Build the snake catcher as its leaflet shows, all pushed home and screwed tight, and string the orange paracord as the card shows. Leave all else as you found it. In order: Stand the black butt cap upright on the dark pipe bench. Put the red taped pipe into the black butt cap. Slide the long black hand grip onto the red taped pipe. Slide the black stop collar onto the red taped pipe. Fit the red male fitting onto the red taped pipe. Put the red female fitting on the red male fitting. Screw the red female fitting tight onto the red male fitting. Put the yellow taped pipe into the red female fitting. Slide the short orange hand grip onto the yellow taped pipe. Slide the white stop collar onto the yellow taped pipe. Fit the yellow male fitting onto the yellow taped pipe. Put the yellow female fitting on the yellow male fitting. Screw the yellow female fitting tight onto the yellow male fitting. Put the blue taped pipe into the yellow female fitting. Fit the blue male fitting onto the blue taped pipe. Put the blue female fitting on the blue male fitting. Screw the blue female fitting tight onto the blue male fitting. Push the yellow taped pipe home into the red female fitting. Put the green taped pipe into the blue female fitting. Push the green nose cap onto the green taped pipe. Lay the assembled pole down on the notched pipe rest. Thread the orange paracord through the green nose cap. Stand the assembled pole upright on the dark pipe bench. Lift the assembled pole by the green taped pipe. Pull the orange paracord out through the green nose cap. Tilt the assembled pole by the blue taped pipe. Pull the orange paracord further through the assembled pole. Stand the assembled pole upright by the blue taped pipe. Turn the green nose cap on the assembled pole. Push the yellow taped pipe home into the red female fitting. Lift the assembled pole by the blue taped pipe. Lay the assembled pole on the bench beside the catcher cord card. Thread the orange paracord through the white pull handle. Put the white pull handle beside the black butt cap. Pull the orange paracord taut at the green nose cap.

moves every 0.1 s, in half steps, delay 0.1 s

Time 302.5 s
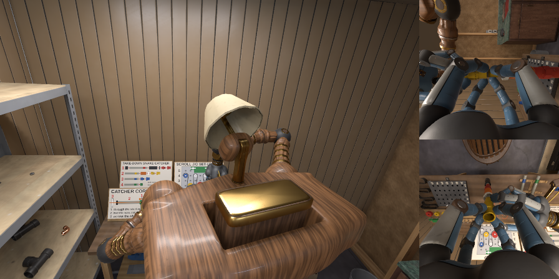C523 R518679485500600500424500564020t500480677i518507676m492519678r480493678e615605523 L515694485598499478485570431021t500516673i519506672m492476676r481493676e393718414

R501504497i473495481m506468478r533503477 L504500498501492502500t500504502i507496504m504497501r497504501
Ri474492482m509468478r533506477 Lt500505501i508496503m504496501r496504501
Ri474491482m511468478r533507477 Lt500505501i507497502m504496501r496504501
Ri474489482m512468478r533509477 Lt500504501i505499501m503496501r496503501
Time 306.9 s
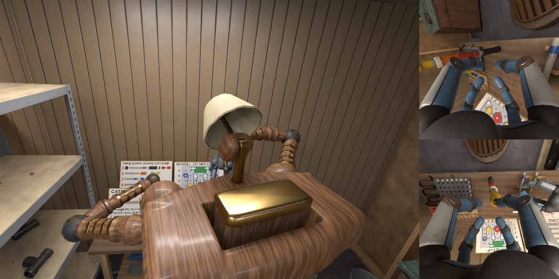C523 R527665492498600499424499565051t500465679i536499679m501535679r467501679e627604519 L476723489569572492445545430044t500533678i531500679m500468679r469500679e367679409

R583496557501500497500r499499500 L463556497502494554500
R581504558i499501500e576534464 L463556497502494554500
R577512555e572536461 L461556496504494553500
R573528551e567546464 L461562496504494553500
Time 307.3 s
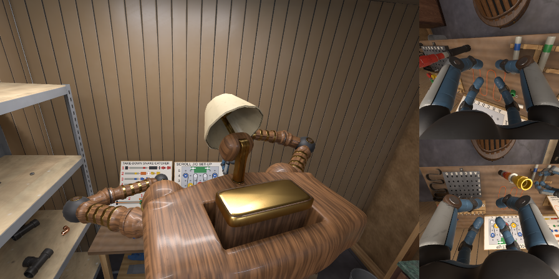C523 R545665505498600499424500565051t500465679i535500679m500535679r466500679e646612510 L466737489536593496435523428046t500533678i533500679m500467679r468500679e365661418

R567544547503500497500e556524460 L465568496504494549500
R555558539e547504459 L471576498503496540500
R541562528e535516471 L479580496502498530500
R528550518e522528486 L489566496501498517500
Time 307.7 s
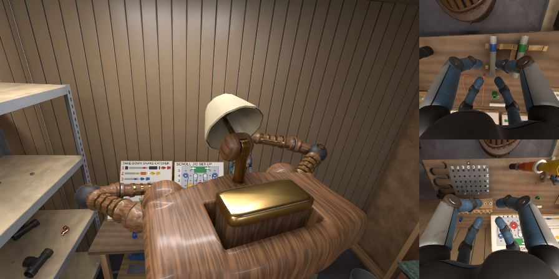C523 R559677516499600499424500565050t500465679i535500679m500535679r466500679e661620499 L457755489502600500433501426046t500533678i533500679m500467679r468500679e371655435

R516534511e513524494 L498546495
R506516504 L498524496
R501504497
hold
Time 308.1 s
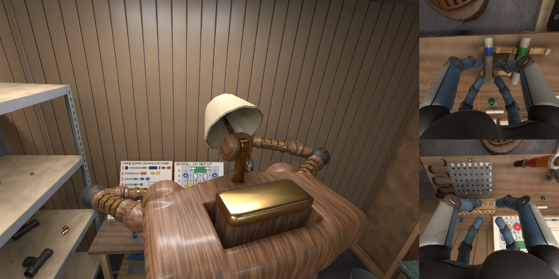C523 R562682518500600499424500565050t500465679i535500679m500535679r466500679e663623498 L456762489500600500434500425046t500533678i533500679m500467679r468500679e373659436

hold
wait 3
R498498496
hold
hold
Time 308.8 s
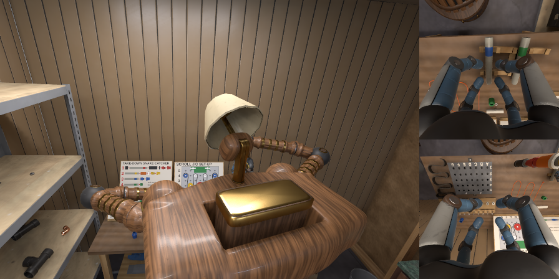C523 R561682518500600500424500565050t500465679i535500679m500535679r466500679e663623498 L457762489500600500433500425046t500533678i533500679m500467679r468500679e373659436

hold
L501506497t500499500m500501500
L501516497t500494498i490500496m500510496r510500496
L499526498t500499500i498500500m500502500r502500500
L499534498t500496498i492500497m500507497r508500497
